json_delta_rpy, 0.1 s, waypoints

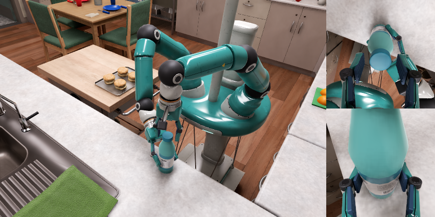R 581 74 47, 42 80 -42, 89 -46 0, 56. L 580 71 173, 0 0 -100, 37 -93 0, 56. Camera 1056 390 731, -64 -46 -62, -60 80 3

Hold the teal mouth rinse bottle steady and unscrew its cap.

{"right": {"position": {"x": 0.2, "y": 0.0, "z": -0.5}, "rotation": {"roll": 0.4, "pitch": -0.3, "yaw": 0.0}, "grip": 0.50}, "left": {"position": {"x": 0.2, "y": -0.4, "z": 0.1}, "rotation": {"roll": 0.0, "pitch": 0.0, "yaw": 0.3}, "grip": 0.16}}
